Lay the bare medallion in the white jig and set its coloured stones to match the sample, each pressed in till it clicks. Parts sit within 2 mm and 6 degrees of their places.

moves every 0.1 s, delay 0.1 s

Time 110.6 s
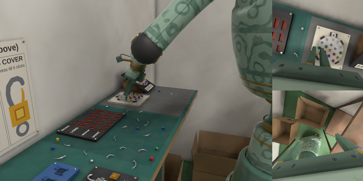C518 R661561561500600500597500523110e660530493 L489583494464592514534499594013e507520415

L513499449500495500500
L512500449499495500500
L513500449499495500500
L513500449499495500500e500477463
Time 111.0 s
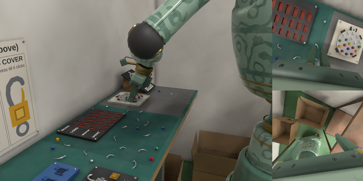C518 R661561561500600500597500523110e660530493 L495583473463592511528499596013e507513397

L513500449500495500500
L513500450500495500500
L513500449499495500500
L513500449499495500500
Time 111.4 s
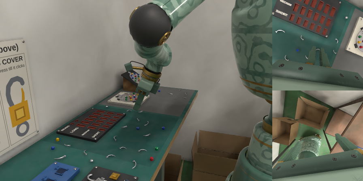C518 R661561561500600500597500523110e660530493 L500583451463593509521499598013e510502381

L513500449500495500500e518475466
L513500450500495500500e519474469
L513500451499496500500e534482466
L512500457499496500500e568501459
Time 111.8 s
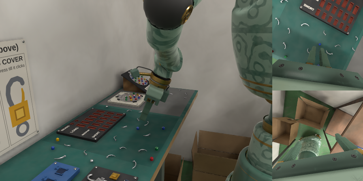C518 R661561561500600500597500523110e660530493 L506583430463593506515499599013e520492366

L510500462500496501500e593514463
Re496500500 L510501465500497501500e595515477
L510507464500497501500e582510491
L509513465500496501500e564506499
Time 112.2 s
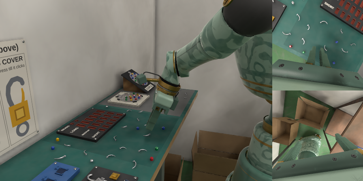C518 R662561561500600500597500523110e659530493 L510585414463593504509499600013e557497354

L507514472500496500500e539503502
L505511482500497500500e521502502
L503507491
hold
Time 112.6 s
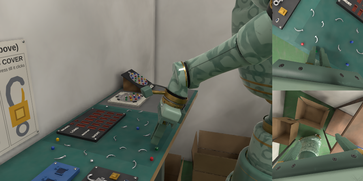C518 R661561560500600500597500523110e659530493 L512590405462593503505499600013e569498355

hold
L500500501500500500504
L500505501
L500509501e506510506
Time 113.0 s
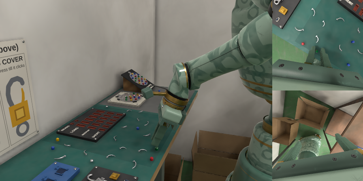C518 R661561561500600500597500523110e659530493 L512590405462593503505499600017e569498355

L500510500e509511507
L500508500e508510506
L500505500
hold
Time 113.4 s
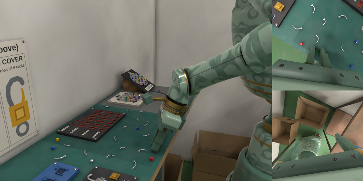C518 R662561560500600500597500523110e659530493 L512594405462593503505499600017e572502358

hold
hold
L500500499500500500483
hold
hold
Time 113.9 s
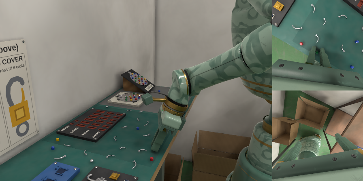C518 R661561561500600500597500523110e659530493 L512594405462593503505499600009e572502358

L500499500
L500498500
L500492500e507500502
L500486502e514500503
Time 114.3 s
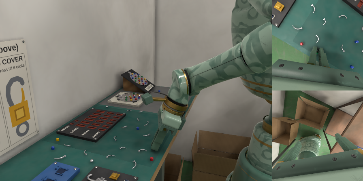C518 R661561561500600500597500523110e659530493 L512593405462593503505499600008e573502358

L498481512500501500500e515508508
L495480524500502500500e515519514
L492483537500503500500e506531522
L489488548500504500500
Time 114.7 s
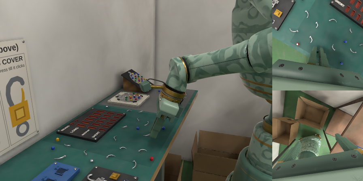C518 R662561560500600500597500523110e659530493 L510585415463593504508499600008e578509363

L488494553499505500500
L489498553500505500500
L489500554500504500500
L489500554500504500500
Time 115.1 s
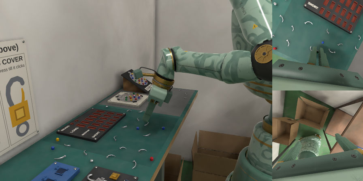C518 R661561561500600500597500523110e659530493 L505583438463593506515500599008e570526377

L489500554500505500500e476530540
L489500554500505500500e476525541
L489500553500504500500e478522544
L489499553501504500500
